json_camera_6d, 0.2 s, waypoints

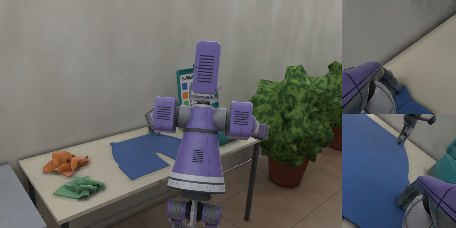R 221 231 2076, -3 94 34, -63 -28 72, 54, tips 15 12 124, 21 81 125, 4 81 125, -12 82 122. L -117 143 2296, -3 94 34, 64 28 -72, 54, tips 15 -13 124, 21 -82 125, 4 -81 125, -12 -82 121. Base. Camera 922, 3 -94 -33
{"right": {"position": [0.221, 0.231, 2.076], "rotation": [-0.777, 0.193, -0.600, -0.629, -0.280, 0.725], "gripper": 0.054, "thumb": [0.015, 0.012, 0.124], "index": [0.021, 0.081, 0.125], "middle": [0.004, 0.081, 0.125], "ring": [-0.012, 0.082, 0.122]}, "left": {"position": [-0.117, 0.143, 2.296], "rotation": [0.772, -0.197, 0.604, 0.635, 0.278, -0.721], "gripper": 0.054, "thumb": [0.015, -0.013, 0.124], "index": [0.021, -0.082, 0.125], "middle": [0.004, -0.081, 0.125], "ring": [-0.012, -0.082, 0.121]}, "base": [0.000, 0.000, 0.000]}

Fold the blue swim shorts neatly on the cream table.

{"right": {"position": [0.220, 0.231, 2.079], "rotation": [-0.776, 0.187, -0.602, -0.629, -0.289, 0.721], "gripper": 0.001, "thumb": [0.018, 0.050, 0.115], "index": [0.021, 0.059, 0.122], "middle": [0.004, 0.068, 0.123], "ring": [-0.012, 0.072, 0.122]}, "left": {"position": [-0.115, 0.145, 2.293], "rotation": [0.773, -0.195, 0.604, 0.634, 0.293, -0.716], "gripper": 0.000, "thumb": [0.017, -0.050, 0.115], "index": [0.021, -0.058, 0.122], "middle": [0.004, -0.068, 0.123], "ring": [-0.012, -0.072, 0.122]}, "base": [0.000, 0.000, 0.000]}
